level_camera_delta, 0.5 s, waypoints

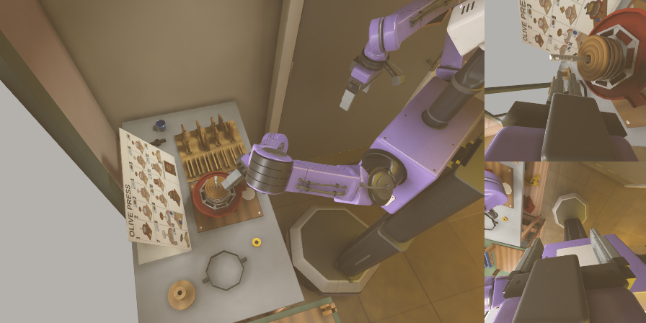R 351 653 627, 0 100 0, 70 0 71, 94. L -34 900 451, -76 39 -53, 31 92 23, 12. Base. Camera 1085, 2 86 52, 100 -2 0

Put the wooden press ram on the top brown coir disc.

R500500499500500500500 L472522412522497474540 B500500500
